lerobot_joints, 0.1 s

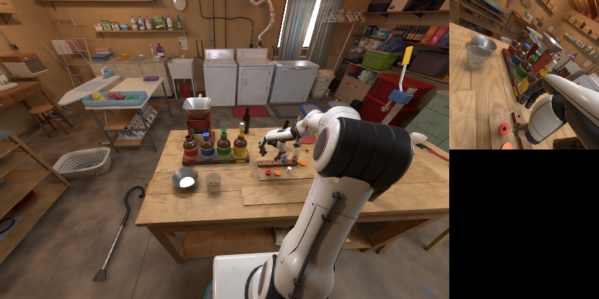R joints 28 19 99 24 69 -116, 614 -133 172, 2 0 -100, 69 73 1, 51, tips 21 30 177, 34 102 178, 9 102 178, -14 57 94, -30 56 84. Torso joints 573. Base. Camera 25 151 748, 75 -4 -66, -5 -100 0
{"j1.pos": 27.5, "j2.pos": 18.7, "j3.pos": 98.7, "j4.pos": 24.5, "j5.pos": 69.1, "j6.pos": -115.5, "grip.pos": 37, "thumb_x.pos": 21.2, "thumb_y.pos": 30.2, "thumb_z.pos": 176.9, "index_x.pos": 33.9, "index_y.pos": 102.3, "index_z.pos": 177.7, "middle_x.pos": 8.7, "middle_y.pos": 102.2, "middle_z.pos": 177.7, "ring_x.pos": -13.8, "ring_y.pos": 56.9, "ring_z.pos": 93.6, "little_x.pos": -30.2, "little_y.pos": 55.6, "little_z.pos": 84.3, "t1.pos": 573.3, "forward.pos": 0.0, "left.pos": 0.0, "turn_left.pos": 0.0}

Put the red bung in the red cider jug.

{"j1.pos": 28.8, "j2.pos": 23.3, "j3.pos": 99.6, "j4.pos": 26.5, "j5.pos": 66.8, "j6.pos": -121.6, "grip.pos": 37, "thumb_x.pos": 21.3, "thumb_y.pos": 30.4, "thumb_z.pos": 176.9, "index_x.pos": 34.0, "index_y.pos": 102.6, "index_z.pos": 178.3, "middle_x.pos": 8.6, "middle_y.pos": 102.7, "middle_z.pos": 177.7, "ring_x.pos": -13.9, "ring_y.pos": 57.0, "ring_z.pos": 93.6, "little_x.pos": -30.3, "little_y.pos": 56.1, "little_z.pos": 84.1, "t1.pos": 573.3, "forward.pos": 0.0, "left.pos": -0.1, "turn_left.pos": 0.0}
